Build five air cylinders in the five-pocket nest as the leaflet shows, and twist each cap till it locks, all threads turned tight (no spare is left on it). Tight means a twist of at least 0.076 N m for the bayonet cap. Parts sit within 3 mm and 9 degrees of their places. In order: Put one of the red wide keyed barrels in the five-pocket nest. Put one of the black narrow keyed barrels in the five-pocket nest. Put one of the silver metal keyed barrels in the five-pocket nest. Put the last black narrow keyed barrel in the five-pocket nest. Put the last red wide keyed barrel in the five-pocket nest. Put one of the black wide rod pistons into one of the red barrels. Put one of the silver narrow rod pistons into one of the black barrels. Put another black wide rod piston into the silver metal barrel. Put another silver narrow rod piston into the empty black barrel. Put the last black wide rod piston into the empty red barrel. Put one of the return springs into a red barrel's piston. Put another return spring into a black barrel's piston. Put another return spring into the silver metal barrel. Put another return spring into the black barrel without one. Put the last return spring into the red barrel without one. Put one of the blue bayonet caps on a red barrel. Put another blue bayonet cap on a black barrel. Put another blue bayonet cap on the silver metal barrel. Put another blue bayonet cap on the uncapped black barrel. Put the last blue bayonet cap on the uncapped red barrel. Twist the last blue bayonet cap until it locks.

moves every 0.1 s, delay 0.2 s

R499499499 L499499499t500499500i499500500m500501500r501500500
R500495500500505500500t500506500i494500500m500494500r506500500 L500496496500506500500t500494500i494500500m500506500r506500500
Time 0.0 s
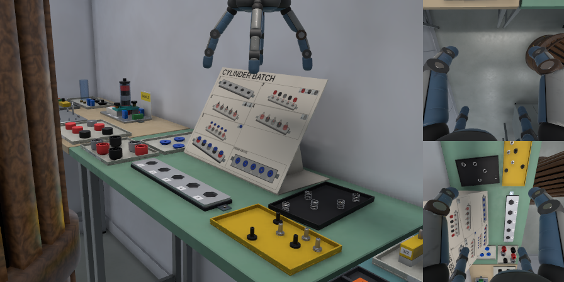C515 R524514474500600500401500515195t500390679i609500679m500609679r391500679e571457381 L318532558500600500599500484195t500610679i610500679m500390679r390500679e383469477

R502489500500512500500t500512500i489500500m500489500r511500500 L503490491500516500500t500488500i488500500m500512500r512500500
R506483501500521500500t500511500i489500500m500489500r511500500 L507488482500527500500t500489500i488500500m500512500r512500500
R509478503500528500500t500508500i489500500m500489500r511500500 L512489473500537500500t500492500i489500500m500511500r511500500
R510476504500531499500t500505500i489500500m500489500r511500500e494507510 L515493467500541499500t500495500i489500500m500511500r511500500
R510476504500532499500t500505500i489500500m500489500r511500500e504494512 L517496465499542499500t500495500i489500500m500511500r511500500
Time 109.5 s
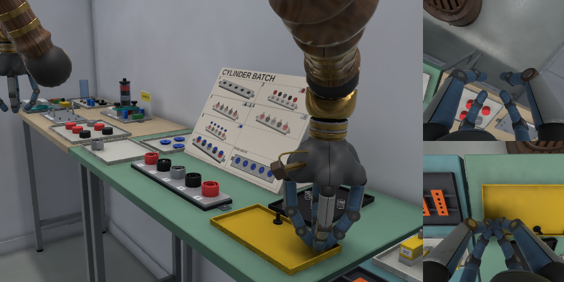C515 R546584406500600500516500599005t500488680i512500680m500513680r487500680e505475317 L332561587500600500407500464047t500533679i533500679m500466679r466500679e394520509

Rt500519487i471500480m500471480r527500480
Rt500530479i458500465m500458466r540501465
R499498500t500531476i456500460m501456461r543501461
R499492500t500530477i456500462m501456462r542501463
R498485500
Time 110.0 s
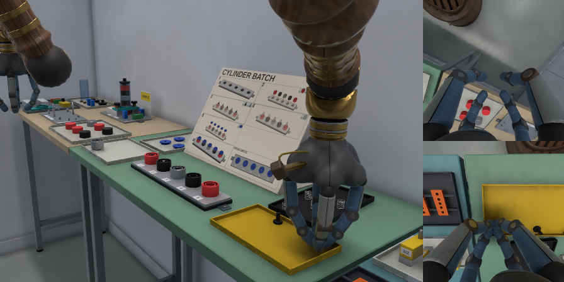C515 R546584406500600500516500599001t500490678i510500679m499510679r490499679e505475317 L332561587500600500407500464047t500533679i533500679m500466679r466500679e394520509

R494476504500500499500i457499462
R489470511501500498500
R480474522502499498500
R472482532502500497500
R467490537502500497500
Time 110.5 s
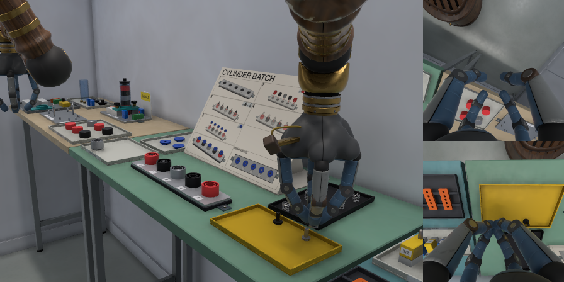C515 R543573409502600501515498599000t500490678i510500679m499510679r490499678e506472315 L332561586500600500407500464047t500533679i533500679m500466679r466500679e394520509

R466496538503500497500e505513519
R466500538503500497500
R466500537502500497500
R465499538503499497500
R466499537503499496500
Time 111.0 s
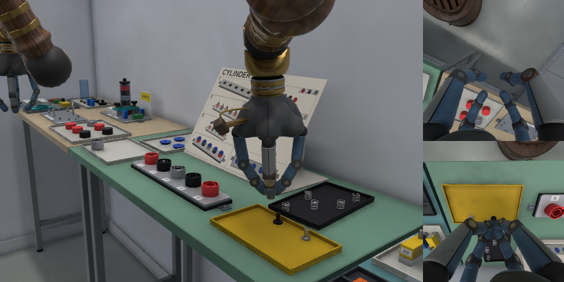C515 R526570430508599506515493599000t500490678i510501679m499510679r490499678e507478323 L332561587500600500407500464047t500533679i533500679m500466679r466500679e394520509

R467500537503500496500
R466500538503500497500
R466500537502500497500
R467499537503500496500e500517537
R467500537503500496500
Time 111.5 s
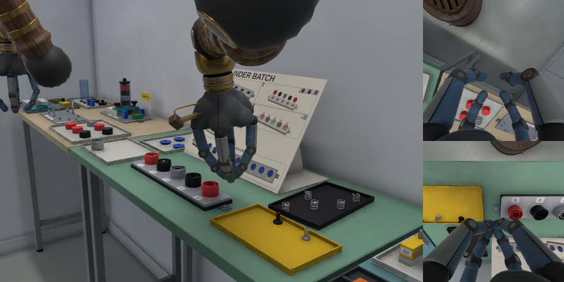C515 R507570451514598511514487598000t500490678i510501679m499510679r490499678e508489338 L332561587500600500407500464047t500533679i533500679m500466679r466500679e394520509

R467501536503500497500
R471503531503500497500
R477505524503500496500
R485507515503500496500
R491508508
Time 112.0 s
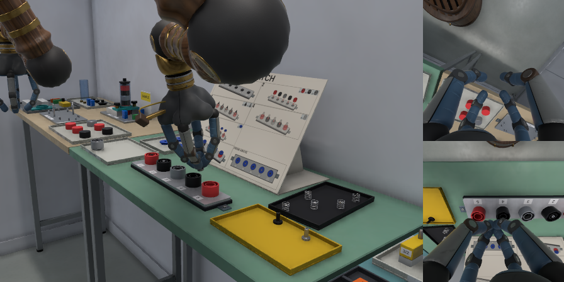C515 R491571471521597515513482597000t500490678i510501679m499510679r490499678e505499358 L332561587500600500407500464047t500533679i533500679m500466679r466500679e394520509

R497505502501499499500t500529478i457498462m502456461r542501462
hold
R500499499501500500500
hold
hold
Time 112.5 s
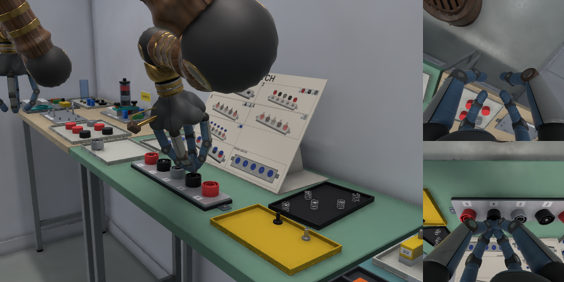C515 R488574474523596517512480597000t500490678i510500679m499510679r490499678e503502363 L332561587500600500407500464047t500533679i533500679m500466679r466500679e394520509

hold
hold
R500500498
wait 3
R499503499
R499507499
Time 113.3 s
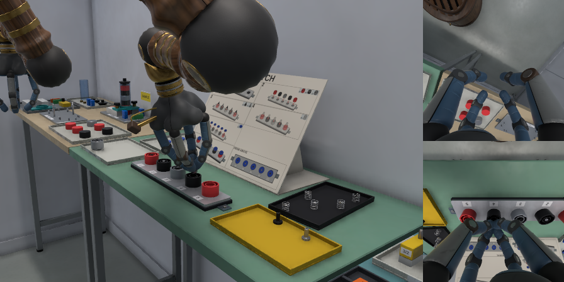C515 R488574474523596518512479597000t500490678i510500679m499510679r490499678e503502363 L332561587500600500407500464047t500533679i533500679m500466679r466500679e394520509

R498506499
R498502498
R498501498
R498501498499500501500
R501500500495500507500
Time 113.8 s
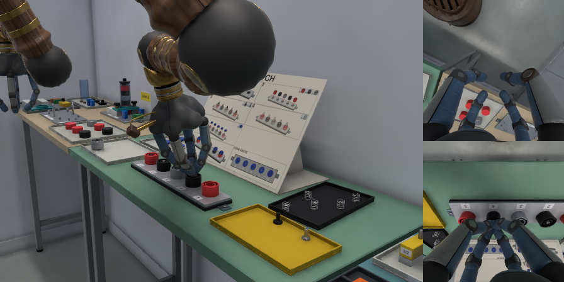C515 R487576474523596518512479597000t500490678i510500679m499510679r490499678e502503363 L332561587500600500407500464047t500533679i533500679m500466679r466500679e394520509

R505500502490500513500
R506501503488500515500
R505501504490500514500
R503500502495500509500
hold
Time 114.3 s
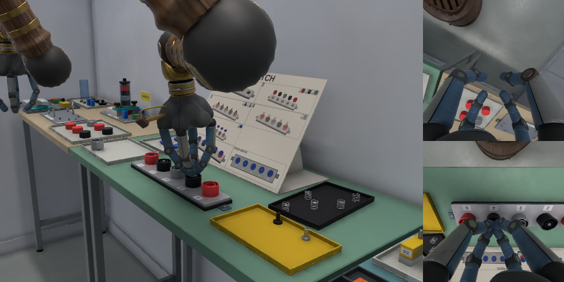C515 R488577474508600505515494599000t500490678i510500679m500510679r490499678e504502369 L332561587500600500407500464047t500533679i533500679m500466679r466500679e394520509

hold
hold
hold
hold
Rt500517490i474498482m502473482r526501482
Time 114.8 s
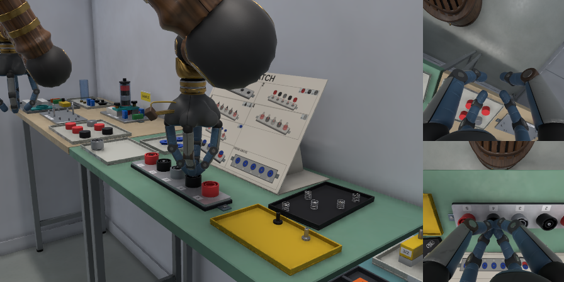C515 R488577475500600500515500599000t500490678i510500679m499510679r490499678e504502372 L332561587500600500407500464047t500533679i533500679m500466679r466500679e394520509

Rt500502499i497500499m500497499r503500499
Rt500499500i501500500m500501500r499500500
Rt500499499i501500499m500501499r499500499
Rt500499499i501500499m500501499r499500499
Rt500498499i502500499m500502499r498500499
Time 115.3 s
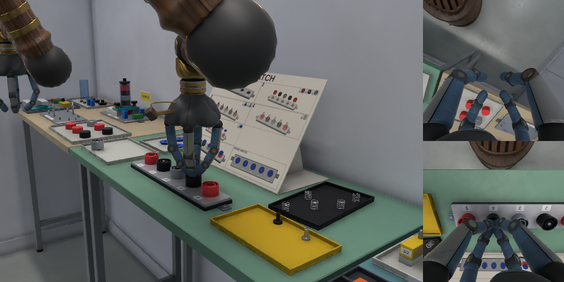C515 R488577475500600500515500599004t500488679i512500680m499512680r488499680e504502372 L332561587500600500407500464047t500533679i533500679m500466679r466500679e394520509

Rt500494500i507500500m500507500r494500500
Rt500492501i507500500r494501500
Rt500496501i505500500m501504500r496501500
hold
R499496499
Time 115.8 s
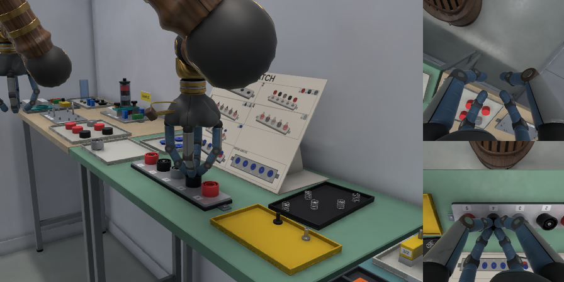C515 R488577475500600500515500599016t500482678i517500679m499518679r483499678e504502372 L332561587500600500407500464047t500533679i533500679m500466679r466500679e394520509

R499490499
R505488494e507493497
R517493482i499500500e508491485
R527499472e506491474
R532500466e504490468
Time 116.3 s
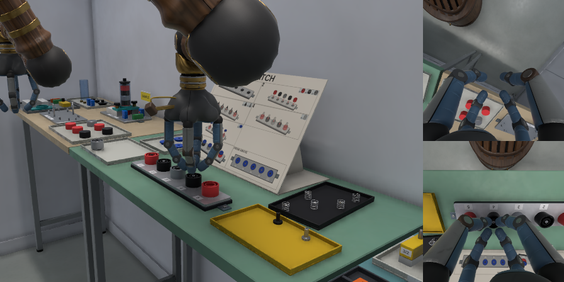C515 R489574474500600500515500599018t500481679i519500679m500519679r481500678e506501371 L332561587500600500407500464047t500533679i533500679m500466679r466500679e394520509

R535499464e504488467
R536500463499501500500e503487468
R536500464e502487469
R535500464e501487470
R535500464e501487471
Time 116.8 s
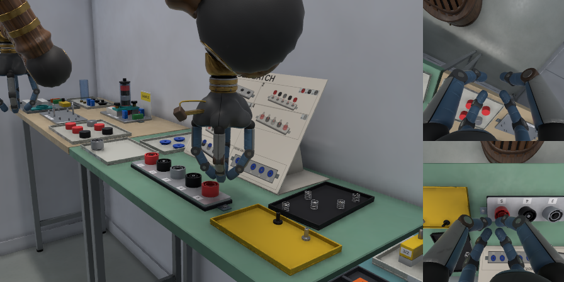C515 R507574457500600500515500599018t500481679i518500679m500519679r481500678e508495352 L332561587500600500407500464047t500533679i533500679m500466679r466500679e394520509

R535501464e500487473
R532503467
R528506472
R520508480
R510509488
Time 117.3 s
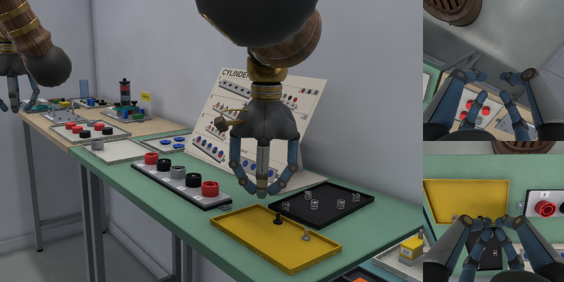C515 R527575437500600500515500599018t500481679i518500679m500519679r481500678e507488336 L332561587500600500407500464047t500533679i533500679m500466679r466500679e394520509

R504508495
hold
hold
hold
hold
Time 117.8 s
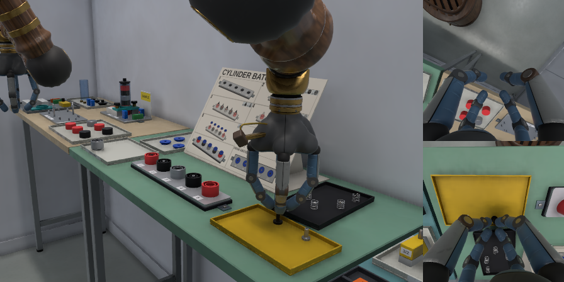C515 R533579431500600500516500599018t500481679i518500679m500519679r481500678e506487333 L332561587500600500407500464047t500533679i533500679m500466679r466500679e394520509

hold
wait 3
R498506500
R497513500501499500500
R498513500
R499508500
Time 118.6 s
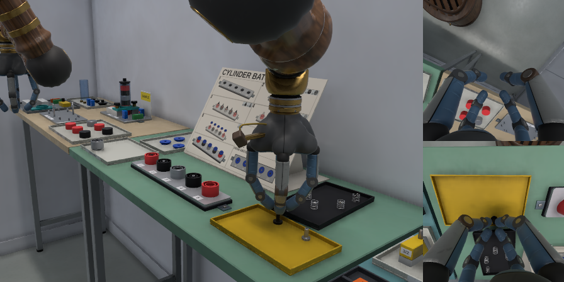C515 R533580432500600500516500599018t500481679i518500679m500519679r481500678e506488333 L332561587500600500407500464047t500533679i533500679m500466679r466500679e394520509

R499503500
hold
hold
Rt500503500i498500500m500498500r502500501
Rt500505500i496500500m500495500r504500501
Rt500505500i495500500r504500500
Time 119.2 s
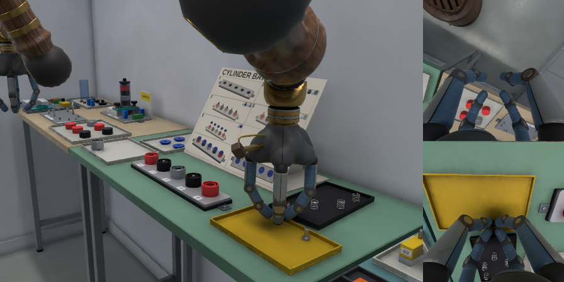C515 R533584432500600500515500599018t500481679i518500679m500519679r481500678e505490334 L332561587500600500407500464047t500533679i533500679m500466679r466500679e394520509

Rt500505500i495500500m500495500r506500500
Rt500505500i495500500m500495500r506500500
Rt500505500i495500500m500495500r506500500
Rt500501499i494500499m500499499r501500499
Rt500507496i491500495m500490495r511500494
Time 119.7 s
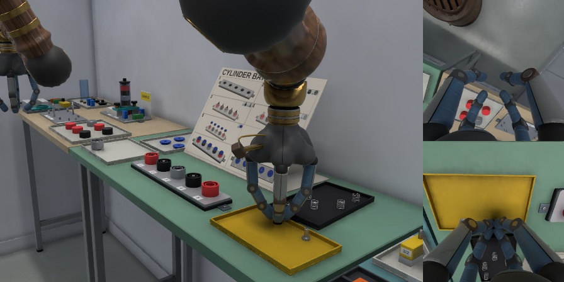C515 R533584432500600500515500599005t500488680i513500680m500513680r487500680e505490334 L332561587500600500407500464047t500533679i533500679m500466679r466500679e394520509

Rt500519488i474500482m500473482r528500481
Rt500524484i467500475m500465475r536500474
R499498499m499467475
R499492499r534500475
R498485500500500499500i469500476
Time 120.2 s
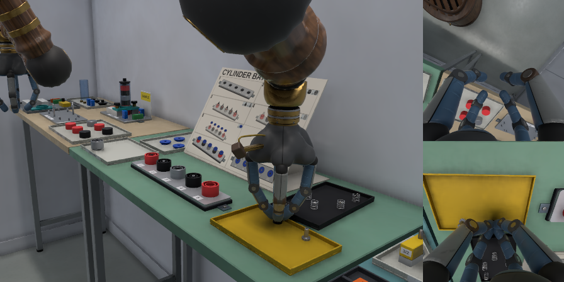C515 R533584432500600500515500599001t500490678i510500679m501511679r489500679e505490334 L332561587500600500407500464047t500533679i533500679m500466679r466500679e394520509

R494476504501500498500
R488471509502500497500e505493498
R477475517503500496500t500524484i468500475m499466474r536500473e503498502
R467482525504500495500t500526481i464500470m498462469r540500468
R461491530504501494500t500529478i460500466m498458465r543500464
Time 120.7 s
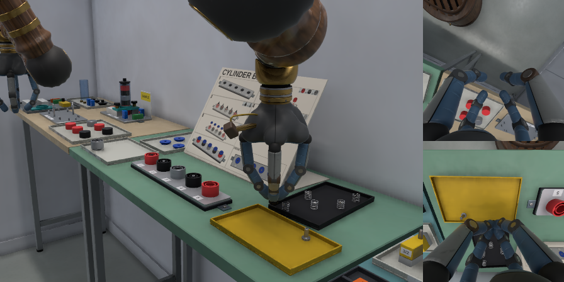C515 R529573435504600503515497599001t500490678i510500678m501511679r489500679e506487332 L332561587500600500407500464047t500533679i533500679m500466679r466500679e394520509

R460497531504500494500t500528479i461500467m498459466r542500465
R460500531505500494500t500529479m498458465r543501464
R461501530505500494500t500524483i467501474m498464472r537501471
R465503525504500494500t500521486i470501478m498467476r534501475
R473506520504500494500
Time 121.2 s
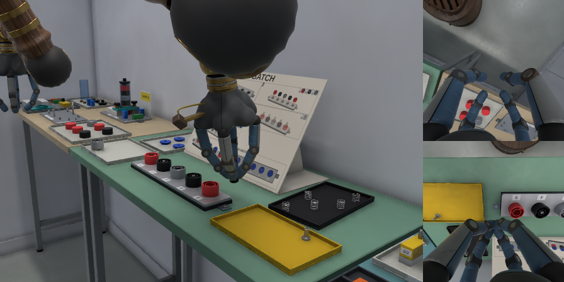C515 R508570452515598511514487598001t500491678i509500678m501511679r489500679e503495339 L332561587500600500407500464047t500533679i533500679m500466679r466500679e394520509

R482508513504500495500
R490508506503500496500
R496504502
R498501499
R499500499501500500500
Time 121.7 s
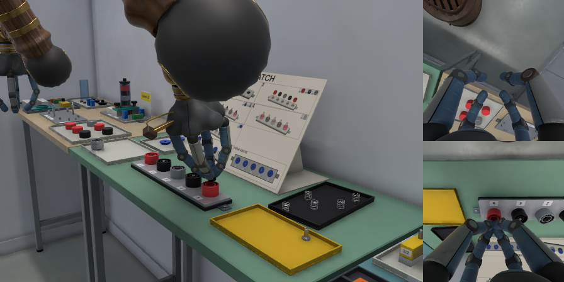C515 R498574460524596517513480597001t500491678i510500678m501511679r489500679e499502346 L332561587500600500407500464047t500533679i533500679m500466679r466500679e394520509

hold
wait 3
R500499498
hold
hold
Rm497467475r534501474
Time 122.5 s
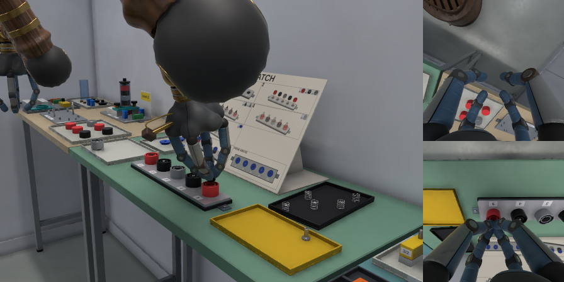C515 R498574460524595518513479597001t500491678i510500678m501511679r489500679e498502345 L332561587500600500407500464047t500533679i533500679m500466679r466500679e394520509

hold
R500500499
R499502499
R499506499500499501500
R498506498
R498503498
R497501498
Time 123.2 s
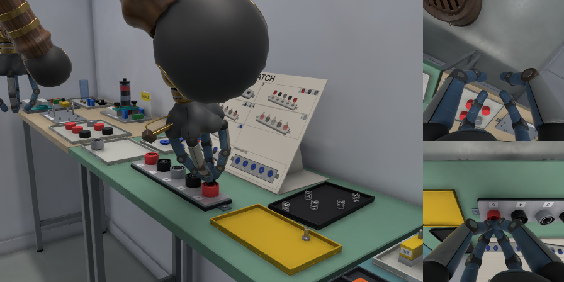C515 R498575460523596518513479597001t500491678i509500678m500511679r489500679e498502345 L332561587500600500407500464047t500533679i533500679m500466679r466500679e394520509

R497501498
R500501499497500504500
R504500501492500510500
R505501504489500514500
R505501505489500515500
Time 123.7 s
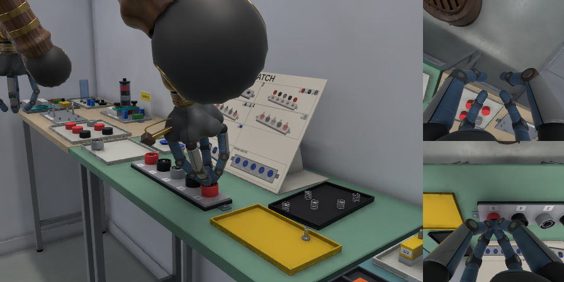C515 R497577459521596516513481597001t500491678i509500678m500511679r489500679e498502345 L332561587500600500407500464047t500533679i533500679m500466679r466500679e394520509

R504501503492500512500t499521486i470501478m496467475r535501474
Rt499524483i467501473m496463470r539501469
Rt499521486i470501478m496467475r535501474
R499499498500500500500t499521486
R499499499t499521486
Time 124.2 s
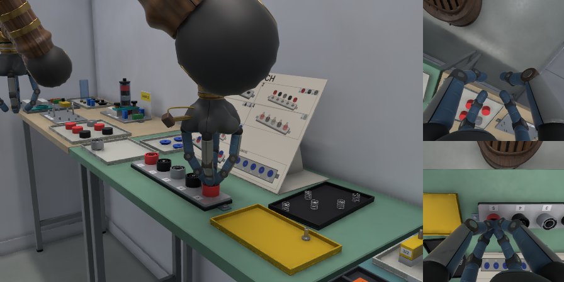C515 R499577461500600500515500599001t500491678i509500678m500511679r489500679e502502356 L332561587500600500407500464047t500533679i533500679m500466679r466500679e394520509

Rt499521486i471501478
Rt499521486r535501473
Rt499516490i477501485m497474482r528501481
Rt500506497i492500496m499491495r510500495
Rt500499500i501500500m500501500r499500500
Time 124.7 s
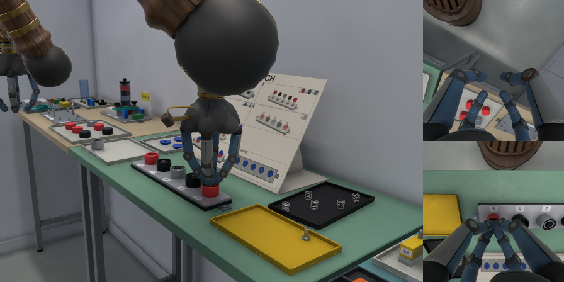C515 R499577461500600500515500599001t500491678i509500678m500511679r489500679e502502356 L332561587500600500407500464047t500533679i533500679m500466679r466500679e394520509

Rt500499500m500501500
Rt500499499i501500499m500501499r499500499
Rt500498499i502500499m500501499r498500499
Rt500495499i505500499m500505499r495500499
Rt500490500i510500500m500509500r491500500
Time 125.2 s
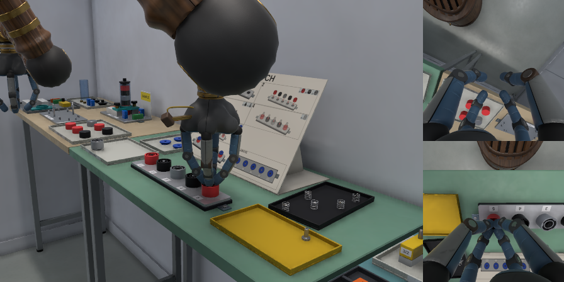C515 R499577461500600500515500599006t500488679i512500679m500514679r486500680e502502356 L332561587500600500407500464047t500533679i533500679m500466679r466500679e394520509

Rt500492500i508500500m500507500r493500500
Rt500496501i505500501r496500500
R499498499
R499493499
R502488498
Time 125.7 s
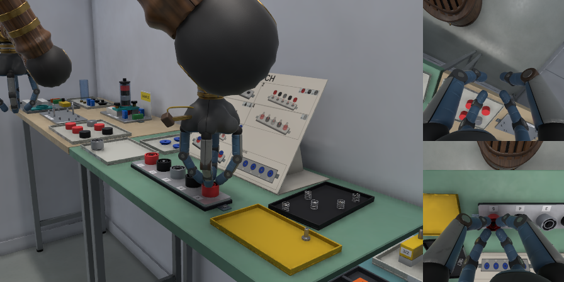C515 R499577461500600500515500599023t500479678i521500678m500521678r479500679e502502356 L332561587500600500407500464047t500533679i533500679m500466679r466500679e394520509

R515491496
R530497493e510489496
R540501491e511487495
R544501490e510487495
R545500490
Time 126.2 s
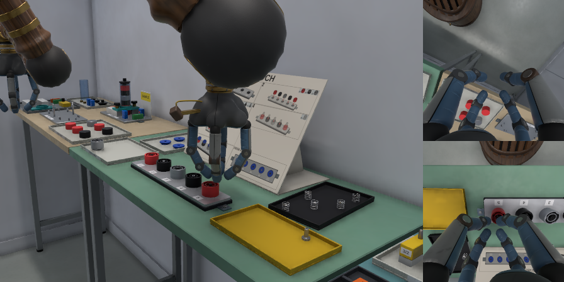C515 R505574459500600500515500599023t500479679i521500679m500522678r478500679e505499355 L332561587500600500407500464047t500533679i533500679m500466679r466500679e394520509

R546500490
R545500490
R545500490
R545501490
R544503491
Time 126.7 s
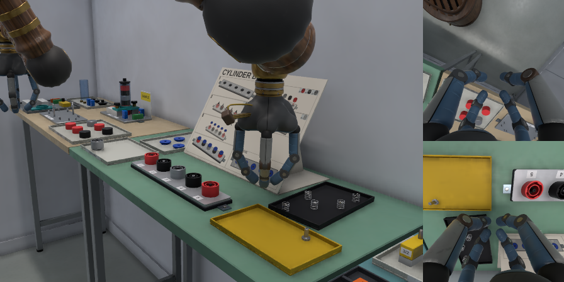C515 R531575454499600500515500599023t500479679i521500679m500522678r478500679e510492353 L332561587500600500407500464047t500533679i533500679m500466679r466500679e394520509

R538506492e509490507
R529508494
R518509495
R508508497
R502504499
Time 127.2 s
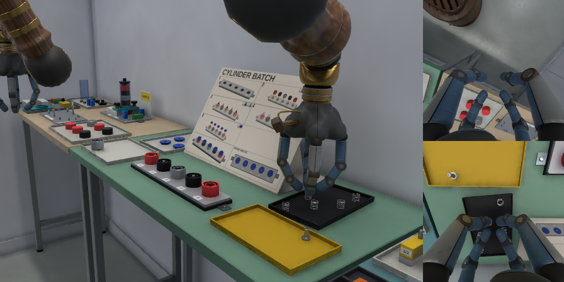C515 R553578450499600500515500599023t500479679i521500679m500522678r478500679e514487355 L332561587500600500407500464047t500533679i533500679m500466679r466500679e394520509

R499501500
R498500500500500499500
R499499499
R499500499
R499505499500501499500
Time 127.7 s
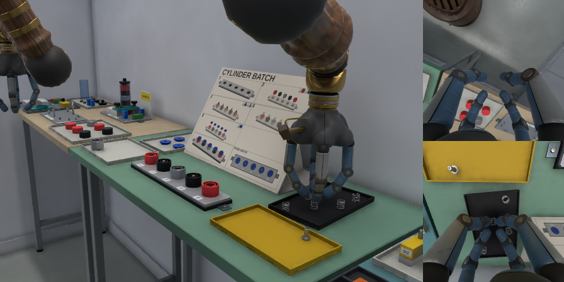C515 R555581450500600500515500599023t500479679i521500679m500522678r478500679e514488356 L332561587500600500407500464047t500533679i533500679m500466679r466500679e394520509

R499511499
R499511499
R498507499
R499503500
hold
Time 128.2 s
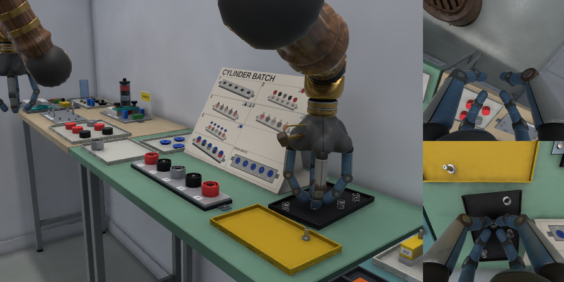C515 R556584450500600500516500599023t500479679i521500679m500522678r478500679e513490357 L332561587500600500407500464047t500533679i533500679m500466679r466500679e394520509

R499499499
hold
hold
hold
Rt500505500i495500500m500496500r505500500
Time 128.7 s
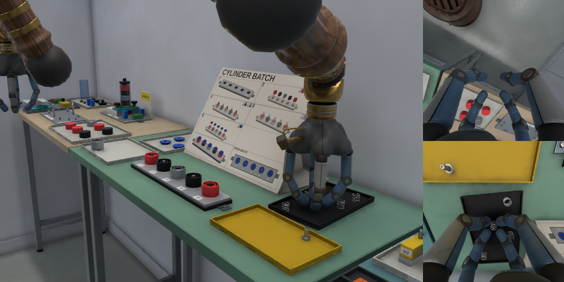C515 R555585449501600500516500599023t500479679i521500679m500522678r478500679e513490357 L332561587500600500407500464047t500533679i533500679m500466679r466500679e394520509

hold
Rt500506500i495500500m500496500r505500500
Ri496500500m500495500r504500500
Rt500503498i496500498m500497498r503500498
Rt500506496i491500495m500492495r509500495
R499496499t500508494i487500492m500488492r513500492
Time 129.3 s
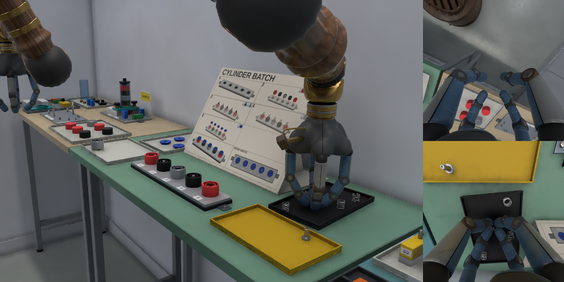C515 R555585450501600500516500599013t500485680i516500679m500518679r483500679e513490357 L332561587500600500407500464047t500533679i533500679m500466679r466500679e394520509

R499489499t500508495m500488493
R498479498i487500493r513500493
R496469496t500508496m500488494e508488492
R485470494
R470479491
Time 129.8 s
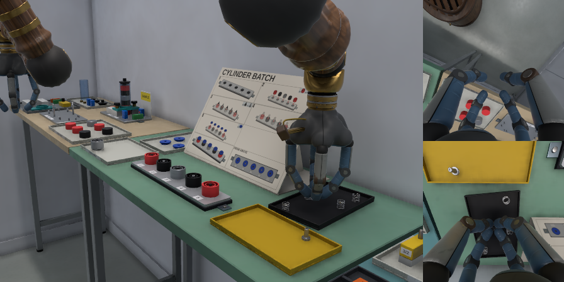C515 R555579449501600500516500599011t500486678i515500678m500516677r485500678e513489355 L332561587500600500407500464047t500533679i533500679m500466679r466500679e394520509

R459489499
R455496514
R456500526e499509519
R458501531e501507526
R460500533
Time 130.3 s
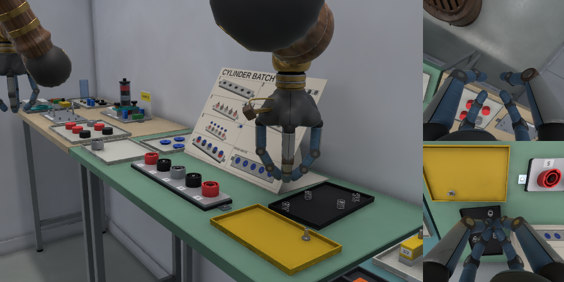C515 R537571451501600501516499599011t500486678i515500678m500516678r485500678e511490349 L332561586500600500407500464047t500533679i533500679m500466679r466500679e394520509

R460499533
R459499532
R460499532500499500500
R460499532e498507534
R460500532e497506534
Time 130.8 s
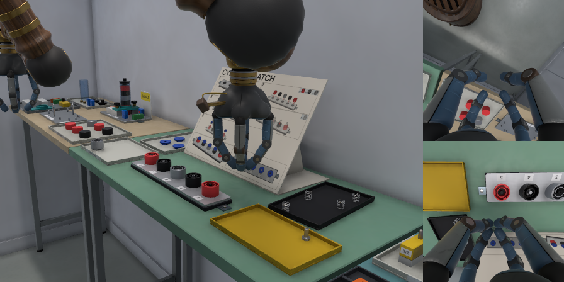C515 R514571470501600500516500599011t500486678i515500678m500516678r485500678e510495364 L332561587500600500407500464047t500533679i533500679m500466679r466500679e394520509

R461500532e494507535
R460499532e492506536
R460499532e491505537
R461499532e490505537
R461500532e489504537
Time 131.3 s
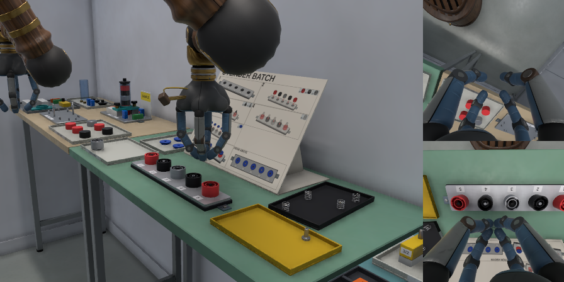C515 R492571488501600499515501599011t500486678i515500678m500516678r485500678e507499383 L332561587500600500407500464047t500533679i533500679m500466679r466500679e394520509

R460499531e488503538
R461499531e486501538
R461500532e485500538
R464501529e485499535
R469503524e486499529
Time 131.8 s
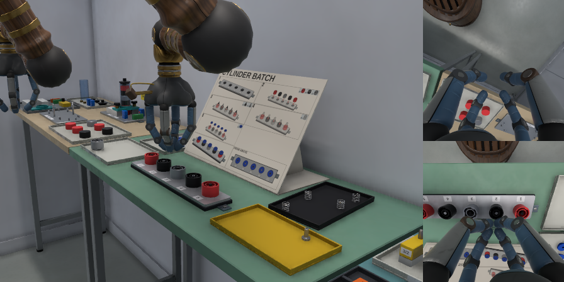C515 R470571507501600499515501599011t500486678i515500678m500516678r485500678e500501405 L332561587500600500407500464047t500533679i533500679m500466679r466500679e394520509

R478505517
R487507509
R494505504
Rt500507496i487499492m499487493r513501493
hold
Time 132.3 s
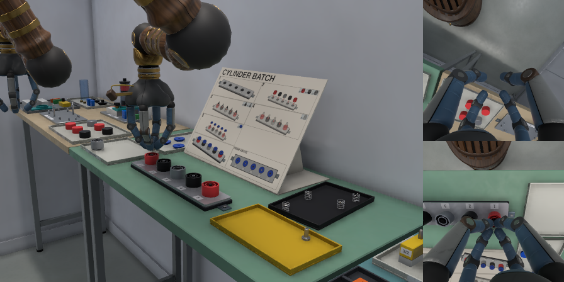C515 R457574517501600499515501599011t500486678i515500678m500516678r485500678e493500420 L332561587500600500407500464047t500533679i533500679m500466679r466500679e394520509

hold
hold
R500504498501500500500
R500508498
R500507498
